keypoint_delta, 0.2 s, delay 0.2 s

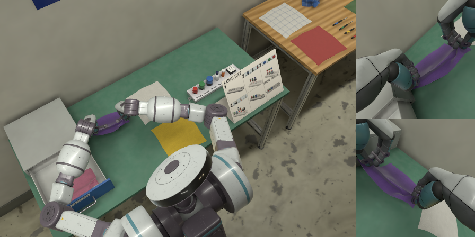R -392 1637 1048, 1 100 0, -60 1 80, 0, tips 22 51 152, 30 69 155, 6 68 154. L -557 1635 962, -1 100 -1, 32 0 -95, 0, tips 22 -52 151, 30 -70 155, 6 -66 152. Base. Camera 1742, -4 85 53, 100 5 0

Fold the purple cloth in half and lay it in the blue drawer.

R498445502500500501500500500t502517493i500486495m500494497 L501445499501500496497500504t502485494i499513495m500500500 B500500500
